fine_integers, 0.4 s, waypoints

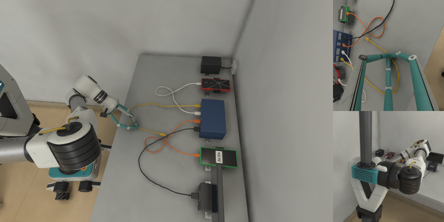R 516 32 12, 61 -29 -74, -66 33 -67, 0, tips 0 -5 200, 4 3 199, -4 2 199. Base. Camera 684 -376 781, -2 54 -84, 100 -2 -3
51626,3203,1230,-13850,22223,-8580,0,0,-462,19979,418,251,19903,-394,196,19924,0,0,0

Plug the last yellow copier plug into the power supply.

51246,3800,3270,-13920,21907,-8764,0,0,260,19672,-297,-208,19504,402,-257,19541,-5,7,-2
